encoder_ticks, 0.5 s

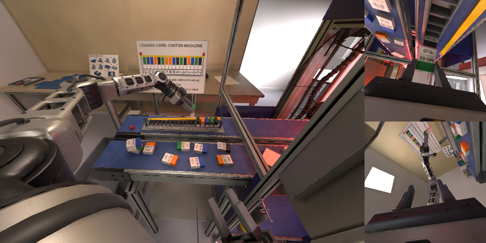R joints 17 45 -83 132 -104 -28 57, 252 44 1054, 47 84 26, -24 40 -88, 57. L joints 81 62 -87 70 130 -57 -64, 572 328 1041, 39 -62 -68, 84 54 -1, 43. Torso joints 487. Base. Head 36 38. Camera 110 51 1373, 64 46 -62, 59 -81 0
2238,2557,1107,3549,868,1731,2692,57,2965,2755,1060,2843,3525,1399,1316,43,487,0,0,2048,2457,2480

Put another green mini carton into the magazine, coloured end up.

2239,2557,1105,3546,863,1729,2697,57,2936,2739,1052,2817,3576,1436,1256,38,488,0,0,2048,2456,2480
